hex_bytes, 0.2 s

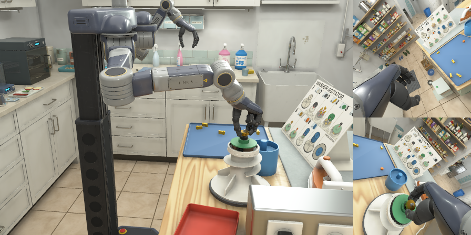R 223 412 1005, -1 100 0, 88 1 47, 23, tips 16 29 124, 24 66 125, 7 67 125, -10 42 57, -22 41 51. L 62 229 1783, 0 100 0, -99 0 11, 40, tips 15 -19 124, 21 -74 125, 4 -75 125, -12 -75 122, -27 -77 109. Base. Camera 635, 0 34 94, 100 0 0

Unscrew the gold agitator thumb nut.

7FD8007FA80380037CEB28008008008008008008008008007F480D7F380080080080080080080080080094E800800800800800800800800800800800800800800800800800800
